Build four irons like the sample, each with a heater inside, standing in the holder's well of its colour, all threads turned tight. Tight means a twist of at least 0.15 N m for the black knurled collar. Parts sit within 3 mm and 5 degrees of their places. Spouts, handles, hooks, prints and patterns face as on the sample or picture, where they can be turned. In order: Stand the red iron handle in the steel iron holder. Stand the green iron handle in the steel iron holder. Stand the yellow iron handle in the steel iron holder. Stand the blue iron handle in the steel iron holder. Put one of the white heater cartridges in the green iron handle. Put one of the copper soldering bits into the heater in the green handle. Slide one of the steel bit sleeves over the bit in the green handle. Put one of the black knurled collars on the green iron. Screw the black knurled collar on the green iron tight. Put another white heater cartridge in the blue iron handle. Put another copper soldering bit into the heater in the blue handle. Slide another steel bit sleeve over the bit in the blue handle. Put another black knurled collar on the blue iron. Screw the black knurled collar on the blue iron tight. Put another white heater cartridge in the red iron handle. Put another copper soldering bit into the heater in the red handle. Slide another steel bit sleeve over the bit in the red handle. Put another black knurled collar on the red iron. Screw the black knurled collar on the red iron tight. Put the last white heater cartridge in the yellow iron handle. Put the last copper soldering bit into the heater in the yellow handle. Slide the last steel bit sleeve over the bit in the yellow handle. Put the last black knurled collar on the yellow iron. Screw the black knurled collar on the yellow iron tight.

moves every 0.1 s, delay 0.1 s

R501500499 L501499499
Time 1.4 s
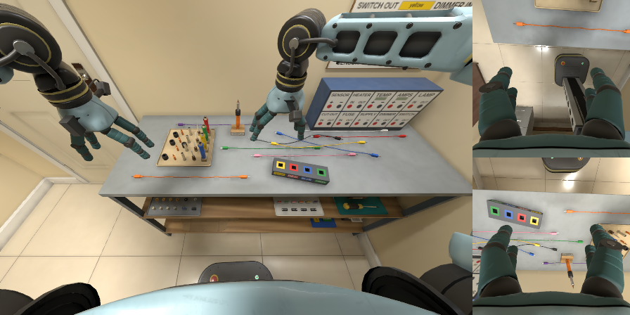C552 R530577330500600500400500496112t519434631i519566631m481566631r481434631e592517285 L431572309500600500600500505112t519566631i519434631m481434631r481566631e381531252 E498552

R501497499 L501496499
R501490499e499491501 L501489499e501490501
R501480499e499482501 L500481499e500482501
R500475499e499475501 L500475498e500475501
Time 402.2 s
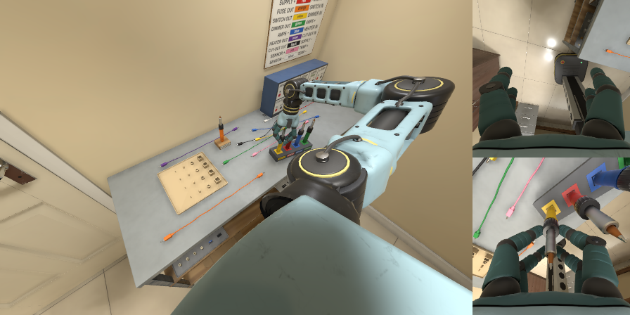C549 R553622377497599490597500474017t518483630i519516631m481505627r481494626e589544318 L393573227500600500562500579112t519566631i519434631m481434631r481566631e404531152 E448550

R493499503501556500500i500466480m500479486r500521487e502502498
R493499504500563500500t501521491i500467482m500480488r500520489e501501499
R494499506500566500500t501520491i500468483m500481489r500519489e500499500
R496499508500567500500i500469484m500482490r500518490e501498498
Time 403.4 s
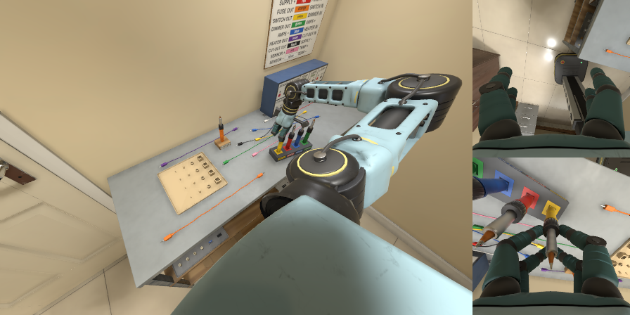C549 R551622384492600506439500421019t519482630i519518631m481506627r481493627e589542317 L393573227500600500562500579112t519566631i519434631m481434631r481566631e404531152 E448550

R500499498500497500500t500496500i500504500m500504500r500496500
R499499497500487500500
R498499496500474500500m500508501r500493501
R498499493500457500500i500502500m500510503r500491503
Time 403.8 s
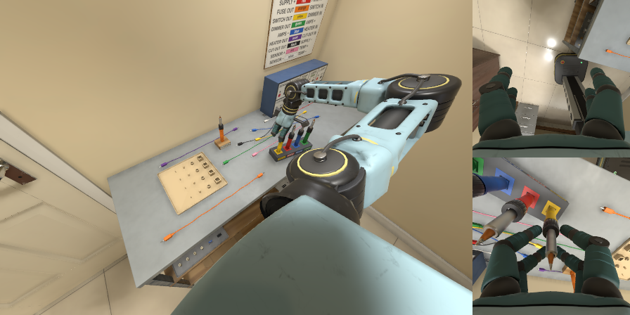C549 R551622383491600504451500413027t519478630i519521631m481511628r481489627e589542317 L393573227500600500562500579112t519566631i519434631m481434631r481566631e404531152 E448550

R498499491500445500500t500500501m500510503r500491503e501503499
R499499489500438500500t500499501m500507502r500493502e500505501
R500499490500436501500m500505501r500495501e500505501
R503499490500435500500e500505501
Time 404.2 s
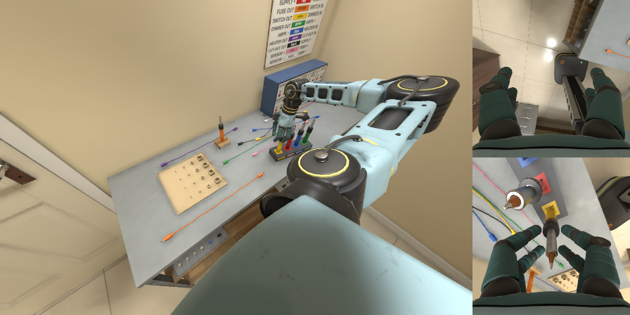C549 R550622380491600498521500402029t519478631i519522631m481520630r481480630e589544317 L393573227500600500562500579112t519566631i519434631m481434631r481566631e404531152 E448550

R505499490500435500500r500498501
R507499491500434500500
R507499493500436501500
R507499495500445501500r500499500
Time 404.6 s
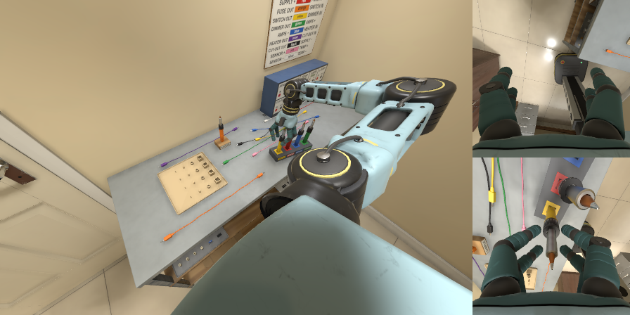C549 R552622377495599491586500449029t519478631i519523631m481522631r481478631e589544317 L393573227500600500562500579112t519566631i519434631m481434631r481566631e404531152 E448550

R506499496500457500500t500505500i500495500m500496501r500505500
R504499497500473500500
R502499498500486500500t500505500i500495500m500496500r500505500
Rt500501500i500498500r500501500
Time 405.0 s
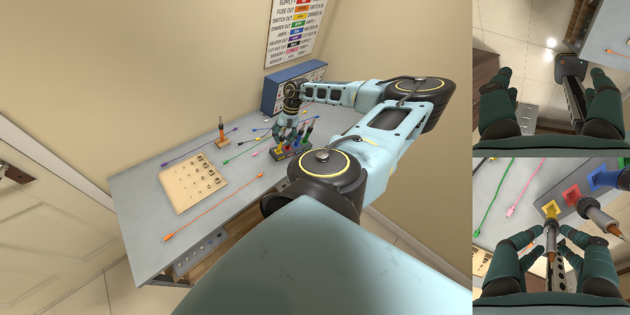C549 R554621376499599490599500487021t519482631i519519631m481519631r481482631e589544318 L393573227500600500562500579112t519566631i519434631m481434631r481566631e404531152 E448550

R501499499500501500500t500510496i500484494m500484494r500515494
R499500500500513500500t500519491i500471485m500472486r500527486
R497500500500527500500t500523489i500466481m500470482r500530482e501502499
R494499502500544500500t500520490i500468482m500481488r500519488
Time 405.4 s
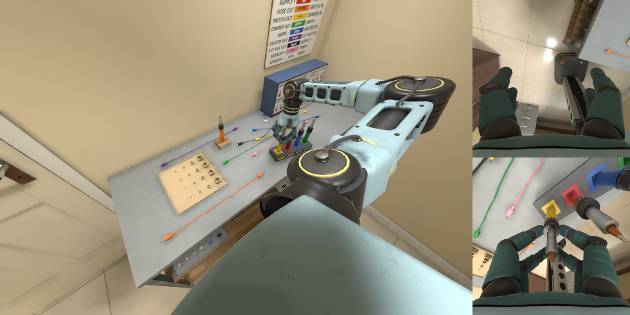C549 R553622377497599490597500474017t518484630i519517631m481505626r481495626e589544318 L393573227500600500562500579112t519566631i519434631m481434631r481566631e404531152 E448550

R493499503500556500500t500522490i500467481m500480488r500520488
R493499505500563500500e501501499
R494499506501566499500t500521491i500467482m500481489
R496499508501567499500t500520491i500468482r500519489
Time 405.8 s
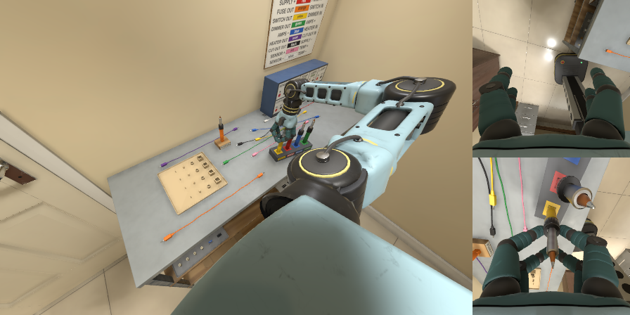C549 R551622379492599494554500416016t518485630i519517631m481505626r481495626e589544317 L393573227500600500562500579112t519566631i519434631m481434631r481566631e404531152 E448550

R498499508500567500500i500469484m500482490r500518490
R500499509500566500500t500519492i500470485m500483491r500516491
R502499508500564500500t501518492i500471485m500484491e500497499
R503499507501556500500t501517493i500472486m500485492r500515492e501498498
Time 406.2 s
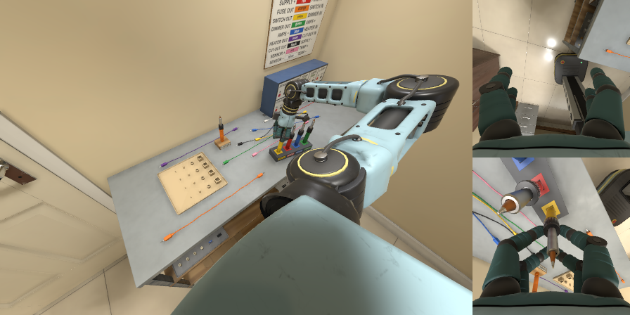C549 R550622382491600502474499403016t518484630i519517631m481505627r481495627e589543317 L393573227500600500562500579112t519566631i519434631m481434631r481566631e404531152 E448550

R503499504501544500500t500516493i500473487m500486492r500514492e501501499
R502499502500527500500t500516494m500487493r500513493
Ri500474488
Rt500511496i500481492m500494497r500506497
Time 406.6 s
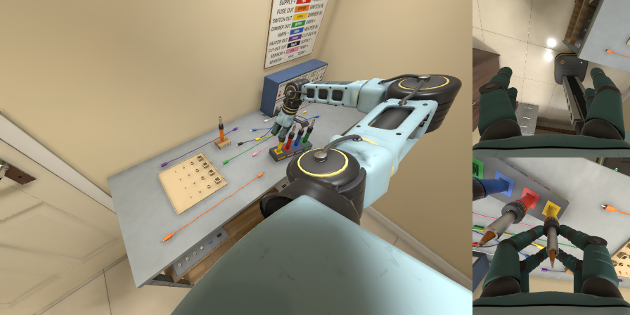C549 R551622384492600506438500422017t518484630i519517631m481505627r481494627e589543317 L393573227500600500562500579112t519566631i519434631m481434631r481566631e404531152 E448550

Rt500506498i500488496m500501500r500499500
hold
Rt500505499i500491497
R500499498501499500500t500502500i500497499r500501500
R500499498501498500500t500499500i500501500r500500499
Rt500498500i500503500m500502500r500498500
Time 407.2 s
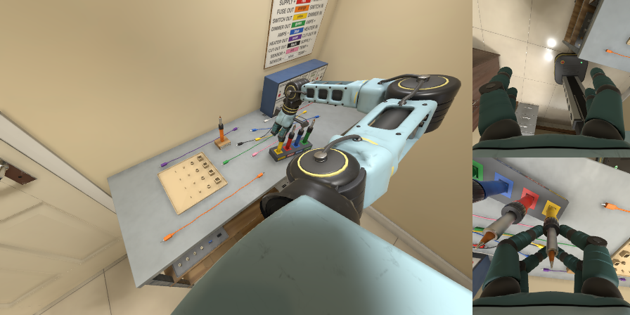C549 R551622384492600506438500422020t518482631i519518631m481507627r481493627e590543316 L393573227500600500562500579112t519566631i519434631m481434631r481566631e404531152 E448550

R500499499500497500500t500496499i500504499m500504500r500496500
R499499498500487500500
R498499496500474500500t500499500i500502500m500507501r500493501
R498499493500457500500t500499501m500509503r500491503
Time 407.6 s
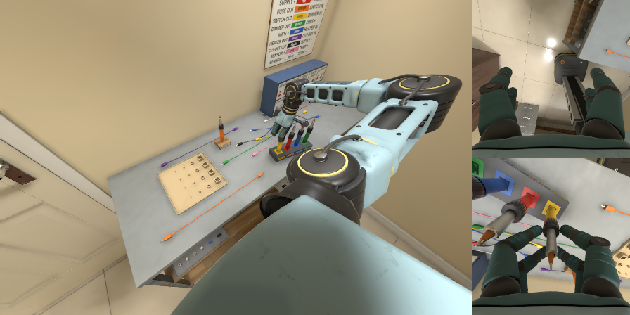C549 R551622384492600505446500416027t518479630i519522630m481510628r481489627e590543317 L393573227500600500562500579112t519566631i519434631m481434631r481566631e404531152 E448550

R498499491500445500500m500509503r500491503
R499499489500438500500m500507502r500493502
R501499489500436500500t500499500m500505501e500505501
R503499490500435500500r500497501e500505501
